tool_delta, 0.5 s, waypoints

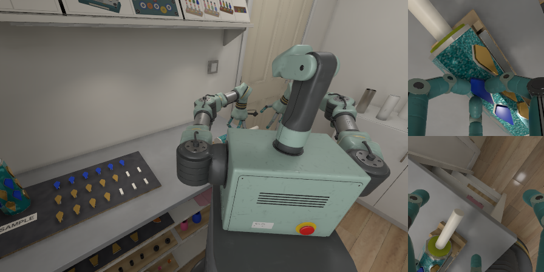R 443 523 1044, -23 93 30, 57 38 -73, 137, tips 0 -77 147, 66 38 147, -66 38 146. L 221 556 943, 0 100 0, 50 0 -87, 20, tips 0 21 132, 14 -8 133, -14 -8 132. Base. Camera 659, 3 54 84, 100 -5 0

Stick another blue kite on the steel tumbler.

R500500500500500500501i500500500m499501501 L500500498500500500507t500504499i504498500m496498500 B500500500
